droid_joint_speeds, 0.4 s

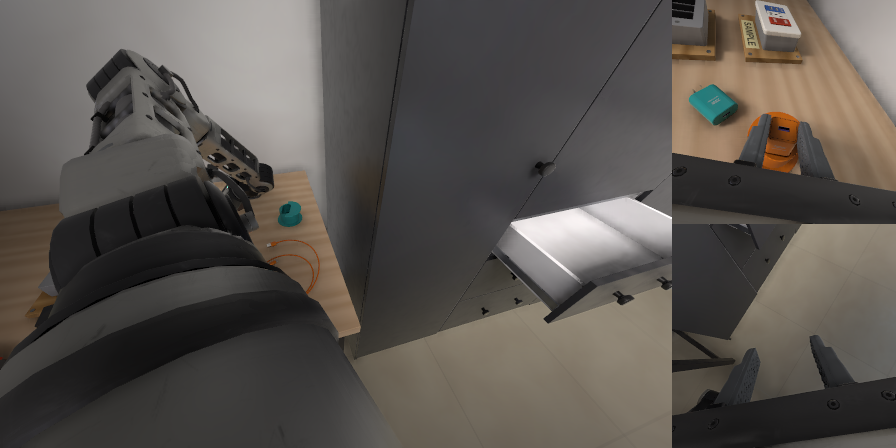R joints 18 48 -16 133 -129 91 20, 414 -216 271, 48 23 -85, 43 -90 0, 58. L joints 5 101 -62 85 -117 77 150, 77 725 198, -64 56 -53, 63 77 5, 30. Torso joints 443. Base. Head 57 42. Camera 86 70 623, 41 62 -67, 84 -55 0

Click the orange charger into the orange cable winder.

[0.00, 0.00, 0.00, 0.00, 0.00, 0.00, 0.00, 0.48, -0.02, -0.18, 0.10, -0.13, -0.15, 0.24, -0.11, 1.00, 0.000, 0.000, 0.000, 0.000, 0.00, 0.00]
